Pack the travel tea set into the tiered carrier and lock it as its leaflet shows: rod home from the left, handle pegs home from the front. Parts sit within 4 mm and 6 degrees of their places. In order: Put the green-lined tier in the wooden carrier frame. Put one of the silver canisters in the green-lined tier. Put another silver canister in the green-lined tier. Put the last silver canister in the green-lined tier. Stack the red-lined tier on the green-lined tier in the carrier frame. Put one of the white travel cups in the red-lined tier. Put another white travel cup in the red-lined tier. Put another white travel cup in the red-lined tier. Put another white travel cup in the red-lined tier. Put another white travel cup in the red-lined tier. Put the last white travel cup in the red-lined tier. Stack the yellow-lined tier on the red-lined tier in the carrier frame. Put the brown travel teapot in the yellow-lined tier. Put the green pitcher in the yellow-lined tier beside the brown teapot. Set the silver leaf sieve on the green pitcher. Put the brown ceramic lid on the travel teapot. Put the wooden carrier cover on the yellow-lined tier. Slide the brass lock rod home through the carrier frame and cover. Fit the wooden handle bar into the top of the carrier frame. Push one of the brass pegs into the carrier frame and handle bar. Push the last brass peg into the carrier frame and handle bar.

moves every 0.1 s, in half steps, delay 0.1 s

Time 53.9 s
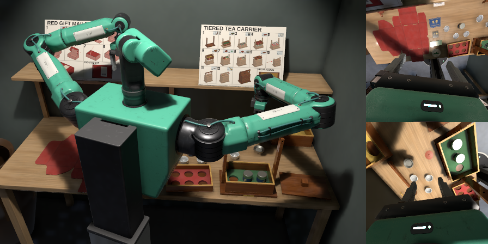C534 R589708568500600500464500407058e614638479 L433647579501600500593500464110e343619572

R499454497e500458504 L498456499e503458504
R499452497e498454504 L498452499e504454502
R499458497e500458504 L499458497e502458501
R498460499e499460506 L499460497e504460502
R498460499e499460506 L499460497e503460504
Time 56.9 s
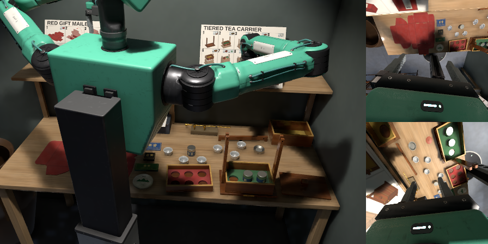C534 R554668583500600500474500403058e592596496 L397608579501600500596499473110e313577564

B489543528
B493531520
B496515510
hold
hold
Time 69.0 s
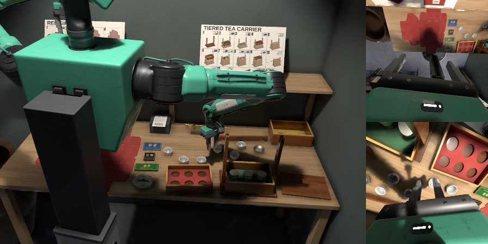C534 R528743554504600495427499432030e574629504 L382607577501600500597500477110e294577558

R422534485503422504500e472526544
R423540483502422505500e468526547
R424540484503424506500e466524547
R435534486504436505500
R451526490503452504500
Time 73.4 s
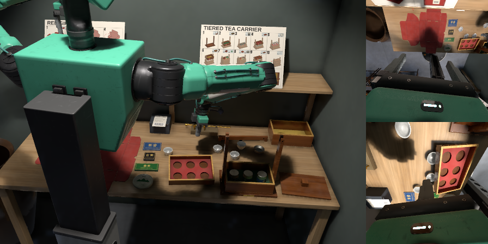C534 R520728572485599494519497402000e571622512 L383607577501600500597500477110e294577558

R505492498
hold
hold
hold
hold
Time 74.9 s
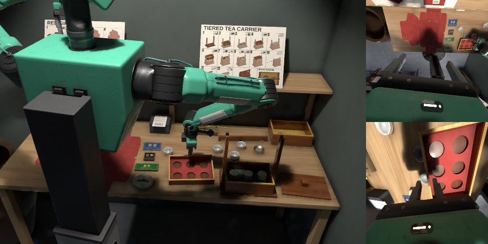C534 R508748557499598522502522402030e571638506 L382607577501600500597500477110e294577558

hold
hold
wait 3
R504518502
R506536506e487514516
R503542506
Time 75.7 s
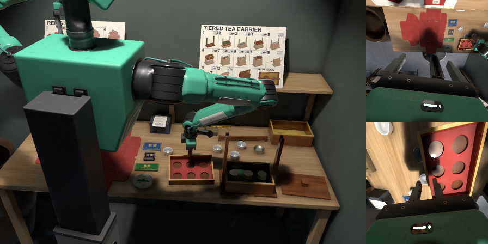C534 R508752557499598522502522402030e569640507 L382607577501600500597500477110e294577558

R502540508
R500536504
R500528504501500498500
R499516502
hold
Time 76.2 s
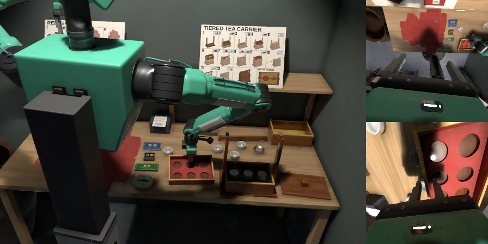C534 R508760559499598522502522402030e566645510 L382607577501600500597500477110e294577558

hold
R501498498500502500470
hold
R501500498500500500500
hold
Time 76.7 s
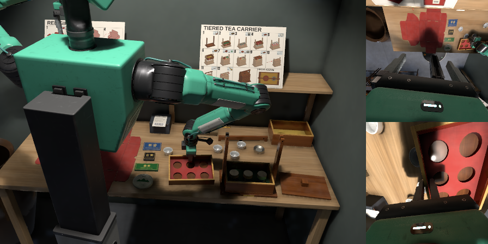C534 R509761559500598522501522402007e566645510 L382607577501600500597500477110e294577558

hold
hold
R499488497497500501500
R500476496496500500500
R500476496491500500500
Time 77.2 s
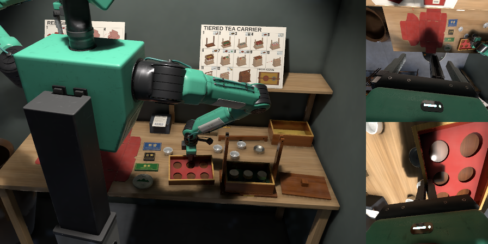C534 R509759559499598521501521402007e566643510 L382607577501600500597500477110e294577558

R498482495487500500500
R497484496485500499500
R500484496485500499500
R500484496485500499500e491482525
R499486493485500499500e491484525
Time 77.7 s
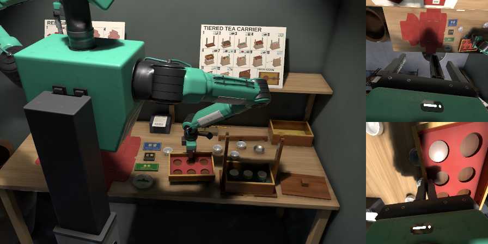C534 R509755558500600508501508400007e566639514 L382607577501600500597500477110e294577558

R499488493487500500500e491488520
R499488493488500501500
hold
R501494498496500500500
hold
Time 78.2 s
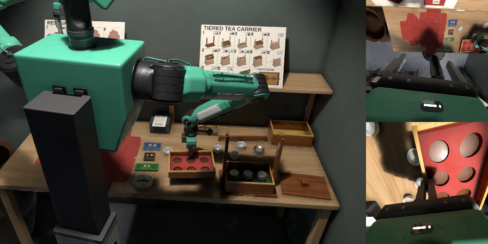C534 R509753558500600500501500400007e565637517 L382607577501600500597500477110e294577558

hold
hold
hold
hold
R499468497
R499434497
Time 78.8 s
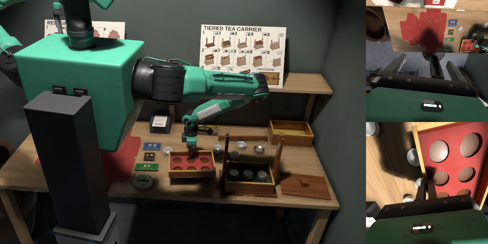C534 R509749558500600500501500400007e565636516 L382607577501600500597500477110e294577558

R501402498498502499500
R501384498e527438483
R501374498498502499500e526434482
R501374498498504499500e527434476
R504374497e523436474
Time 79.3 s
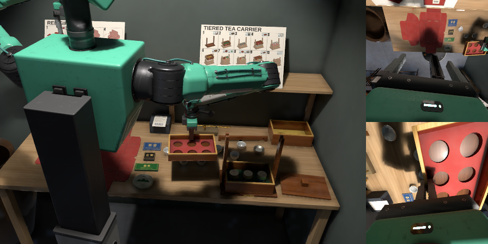C534 R509718558500600500499500400007e573620510 L382607577501600500597499477110e294577558

R507374495e521442468
R525382484498504499500e527448449
R547392471e533452425
R575422454498504499500e535466396 Le503502504
R594452439e535484376
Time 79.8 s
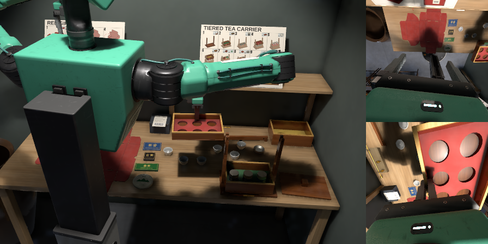C534 R521692551500600500497500400007e581607492 L382607577501600500597499477110e294577558

R604480433497504501500e526498367
R608492433e518504369
R607498432498504499500e508508375
R606498434e496508380
R606496434496504498500
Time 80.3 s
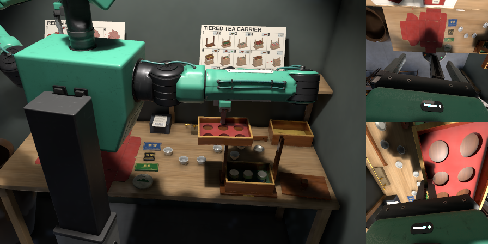C534 R547691535500600500495500400007e585608455 L383607577501600500597500477110e294577558

R604496433
R604496433
R597496438498504499500e476512417
R577496450
R553498465
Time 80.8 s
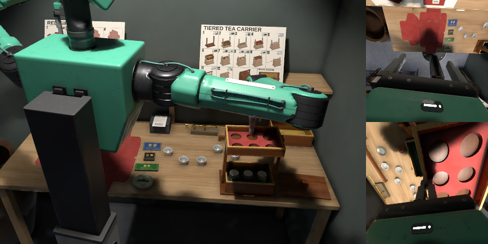C534 R573691519500600500492500400007e579611431 L383607577501600500597500477110e294577558

R527496480
R506496494
hold
hold
hold
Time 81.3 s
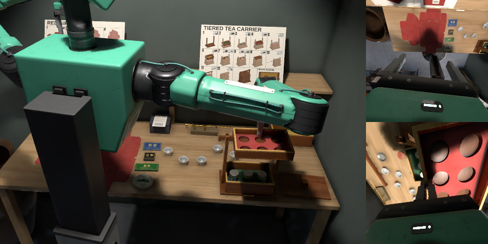C534 R577691517500600499492499400007e579611428 L383607577500600500597500477110e295577558

hold
hold
hold
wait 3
R494494499
hold
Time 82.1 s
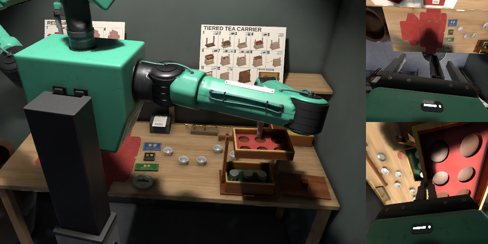C534 R577691517500600499492499400007e579611428 L383607577500600500597500477110e294577558

hold
hold
R498496524
R499496549
R498496567497500501500
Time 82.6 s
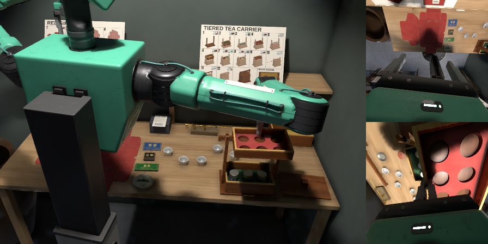C534 R576691521500600499492499400007e581610434 L383607577500600501597500477110e294577558

R498496572
R498496572
R497496569499500502500
R496500562501500503500
R497506553500500504500
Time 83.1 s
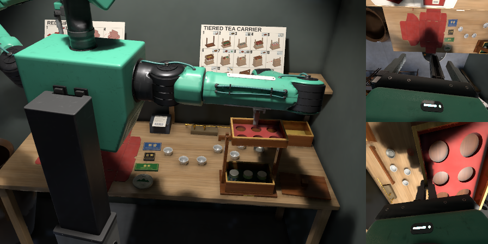C534 R577691540498600499492498400007e585608454 L383607577500600500597500477110e294577558

R498514529500500504500
R498518508499500506500
R497516496500500504500
R497512496
R500508496499500497500
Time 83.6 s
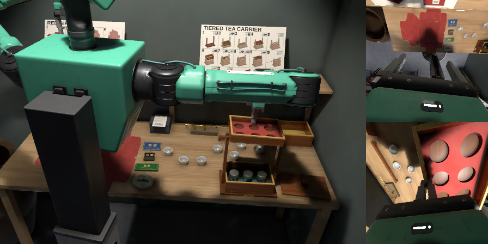C534 R577696546494600500492499400007e585608459 L383607577500600500597500477110e294577558

R499506497e502496513
R496506498498500495500e504494514
R496506500497500494500
R496504498498500495500
hold
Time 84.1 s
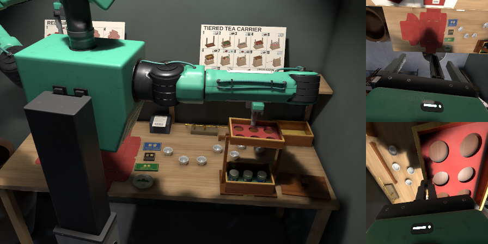C534 R577699546497600499492498400006e585608461 L383607577501600500597500477110e294577558

hold
hold
R498496483500500496500
R496492469
R498488461
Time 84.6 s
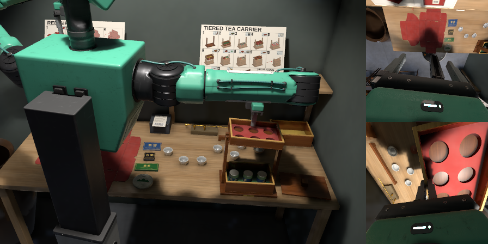C534 R577698542498600499491499400007e585608458 L383607577500600500597500477110e294577558

R498486462500498496500
R497484464
R498484465
R498486465
R497488464498500499500
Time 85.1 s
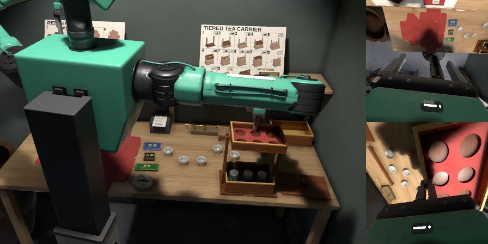C534 R577696533500600500492500400007e584609447 L383607577500600500597500477110e294577558

R497486464
R497486464
R497486464498500499500
R498486462
R497486464
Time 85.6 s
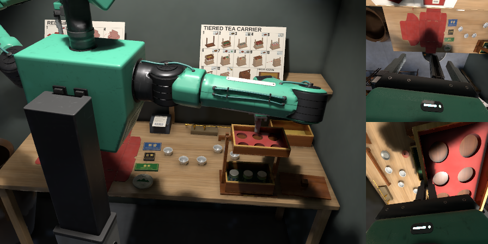C534 R576693523500600500492500400007e581610436 L383607577500600500597500477110e294577558

R497488464499500497500
R497488467
R497488471e489508469
R496492482
hold
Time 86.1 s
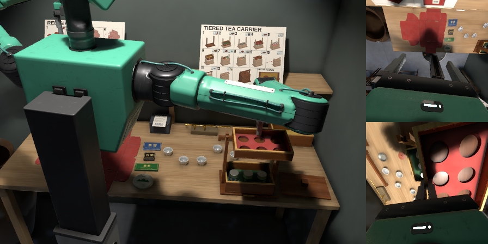C534 R576691517502600500492500400007e578611428 L383607577500600500597500477110e294577558

hold
hold
hold
hold
hold
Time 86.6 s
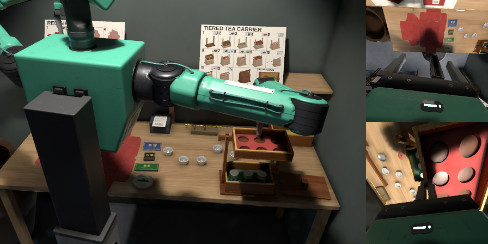C534 R576691517502600500492500400007e578611428 L383607577500600500597500477110e295577558

hold
R496520498
R496548500
R495562502498500499500
R493566501
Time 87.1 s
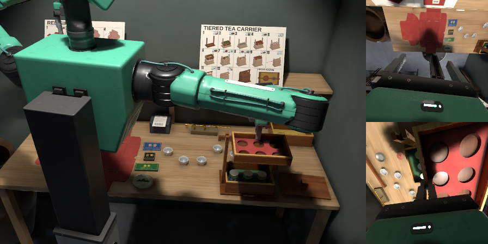C534 R576700518502600500492500400007e580610432 L383607577501600500597500477110e294577558

R494568499
R492566498
R494568499498500499500
R491566500
R493558501
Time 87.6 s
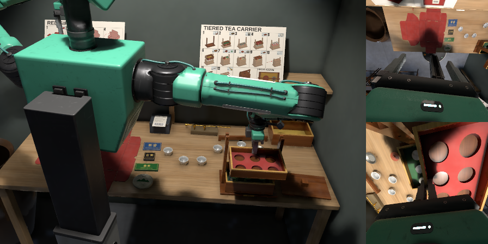C534 R575722518502600500492500400007e583610444 L383607577500600500597500477110e294577558

R494546499
R495524497
R496502498498500499500
R497494496
hold
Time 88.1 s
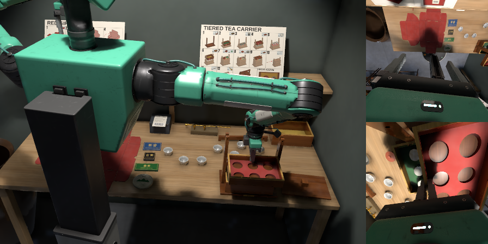C534 R575727518503600499492500400007e584611449 L383607577500600500597500477110e294577558

hold
hold
hold
hold
hold
R499496506498496499500
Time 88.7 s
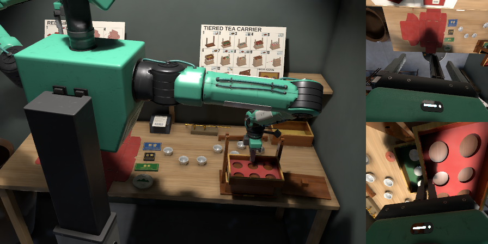C534 R575727518503600499492500400007e584611449 L383607577500600500597500477110e294577558

R501496514498494499500
R502496517497494501500
R503496515
R501496512
R502496508
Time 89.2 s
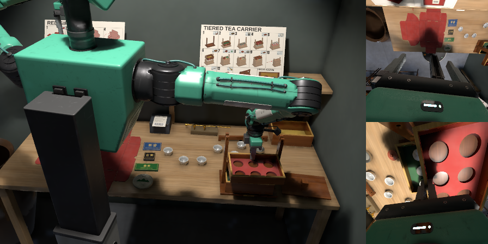C534 R576727522502600499495499400007e585611453 L383607577500600500597500477110e294577558

R502496505498502499500
R499494506498504499500
R499494511498506499500
R499496515
R497496510500502500500
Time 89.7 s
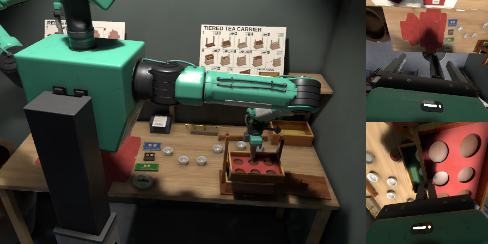C534 R576727525503600498492499400007e585612456 L383607577500600500597500477110e294577558

hold
hold
hold
hold
R499496522
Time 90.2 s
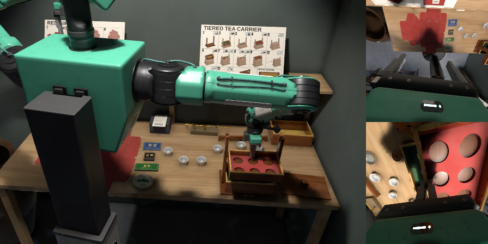C534 R576727526503600499492499400007e585612456 L383607577500600500597500477110e294577558

R500496546
R502498560
R502502560498502499500
R502512556
R502522547
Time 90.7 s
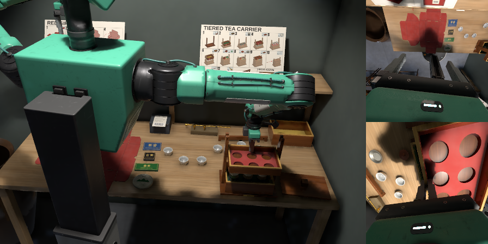C534 R577729541503600499491499400007e585614470 L383607577500600500597500477110e294577558

R499536531
R498544517
R497550505
R498548499
R497542496497500501500
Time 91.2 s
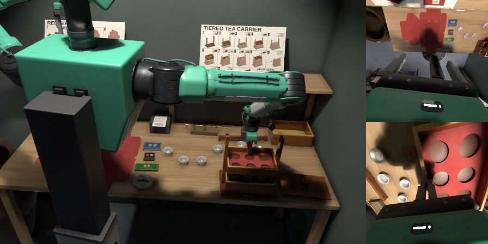C534 R578740546503600499491499400007e583620482 L383607577500600500597500477110e294577558

R497536496
R496518498
hold
hold
hold
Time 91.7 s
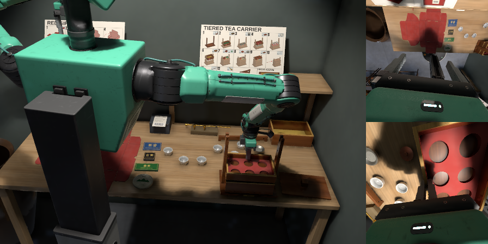C534 R578747546503600498491499400007e582623485 L383607577501600500597500477110e294577558

hold
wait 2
R498494499503498499500
R497492501504498500500
R496496498504500500500
R496500498
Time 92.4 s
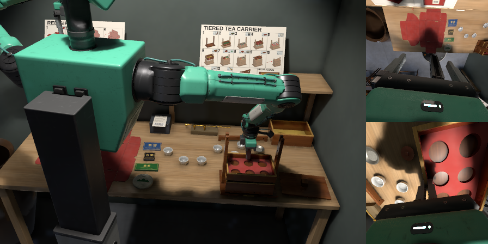C534 R578747546503600501492501400007e582623483 L383607577500600500597500477110e294577558

R499502493500500500500
R503500490
R502500492497500501500e498500512
R500504496496500500500
R497506501496500500500
